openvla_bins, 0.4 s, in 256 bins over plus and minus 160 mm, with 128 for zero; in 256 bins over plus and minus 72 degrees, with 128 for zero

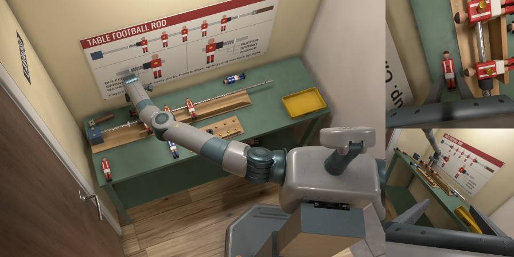R 606 92 1840, -73 -54 42, 55 -83 -11, 128. L -286 -97 2040, 1 45 89, 27 86 -44, 38. Base. Camera 1791, -1 -46 -89

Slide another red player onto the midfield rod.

128 128 128 128 128 128 255 128 132 134 128 128 128 0 128 128 128
